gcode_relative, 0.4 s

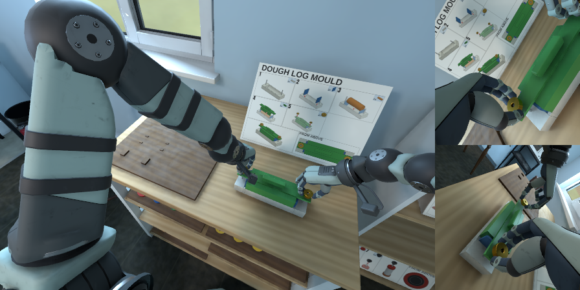R 485 -85 904, 0 1 -100, 6 100 1, 18, tips 13 20 104, 20 52 106, 4 50 105, -9 36 47. L 488 107 907, 1 0 -100, -97 23 0, 19, tips 14 -23 104, 20 -54 105, 5 -54 105, -8 -36 47. Base. Head 24 47. Camera 128 33 1400, 62 28 -73, 41 -91 0

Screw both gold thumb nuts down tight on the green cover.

T1 G91 G1 X-0.1 Y0.6 Z0.3 A-0.1 B0.5 C-44.5 S3.6
T2 G91 G1 X0.0 Y0.3 Z0.1 A0.0 B0.4 C-44.3 S3.8
T2 M100 (middle) 0.0 1.0 0.0
